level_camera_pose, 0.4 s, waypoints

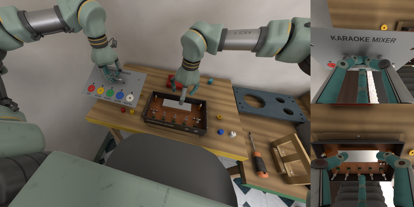R 124 385 350, 0 100 -1, 71 -1 -70, 75, tips 0 -46 146, 40 23 147, -39 23 146. L -193 334 404, 0 100 0, 96 0 27, 0, tips 0 7 146, 5 -2 146, -6 -3 145. Base. Camera 494, 0 79 61, 100 0 0
R531596338500600499571499430075t500500500i500500500m500500500 L452583351500600500596500527000t500500500i500500500m500500500 B500500500

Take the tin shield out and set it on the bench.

R528600338500600500571500430076 L449583352500600500596500527010t500484490i480511485m519510486
